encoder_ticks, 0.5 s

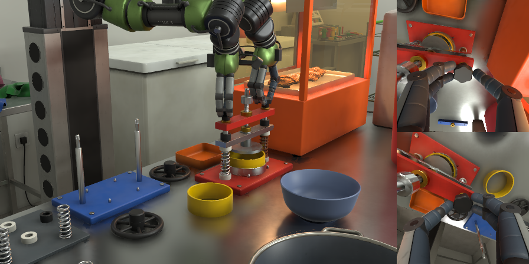R joints -14 26 64 38 -102 76, 570 -28 199, 0 -1 -100, 55 -84 0, 30, tips 0 -25 145, 12 22 146, -12 22 146. L joints -17 20 73 -39 -105 -77, 568 142 198, 0 0 -100, -5 100 0, 30, tips 0 26 145, 12 -20 146, -12 -22 146. Torso joints 837. Base. Camera 1282 -932 488, -63 72 -29, 75 66 0
1884,2346,2781,2482,885,2911,30,0,-25,145,12,22,146,-12,22,146,1855,2281,2878,1609,853,1176,30,0,26,145,12,-20,146,-12,-22,146,837,0,0,2048

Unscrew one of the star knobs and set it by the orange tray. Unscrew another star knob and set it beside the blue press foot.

1849,2193,3003,2307,1325,3669,28,0,-24,146,12,21,147,-12,21,147,1892,2138,3073,1781,1305,432,29,0,24,145,12,-21,146,-12,-21,146,837,0,0,2048
